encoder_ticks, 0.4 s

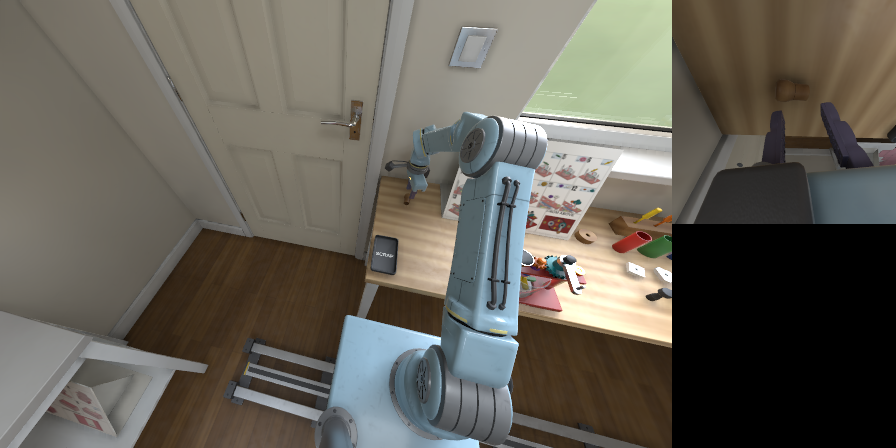R joints 1 50 13 78 -29 61 74, 670 72 67, 1 0 -100, -97 -25 -1, 37. Torso joints 461. Base. Camera 11 202 660, 58 14 -80, 23 -97 0
2054,2617,2194,2941,1717,2746,2893,37,461,0,0,2048

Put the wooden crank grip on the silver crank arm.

2022,2608,2123,2945,1793,2739,3149,37,461,0,0,2048
